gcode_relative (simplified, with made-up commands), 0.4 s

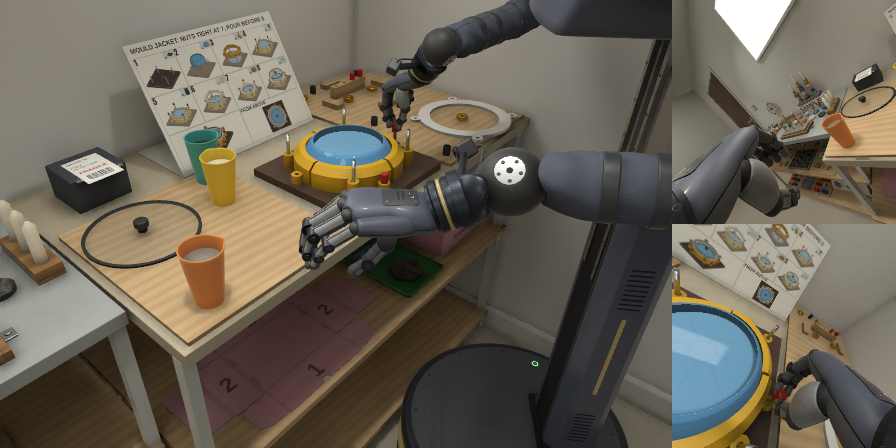R 337 -294 890, 1 0 -100, 68 -74 0, 8, tips 15 34 124, 24 56 125, 6 57 125, -10 43 56, -22 42 51. L 374 354 992, 50 7 -87, -86 -11 -50, 44, tips 15 -18 124, 21 -76 125, 4 -77 125, -12 -77 121, -27 -78 109. Base. Camera 291 866 1396, 13 -82 -56, -99 -15 -1

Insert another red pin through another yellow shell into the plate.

T1 G91 G1 X-0.8 Y1.4 Z-3.8 A0.0 B0.0 C0.0 S0.0
T1 M100 (thumb) 1.3 3.9 -1.6
T1 M100 (index) -0.4 -1.6 -1.2
T1 M100 (middle) 0.1 -3.0 -2.1
T2 G91 G1 X0.0 Y0.0 Z0.0 A0.0 B0.0 C0.0 S43.8
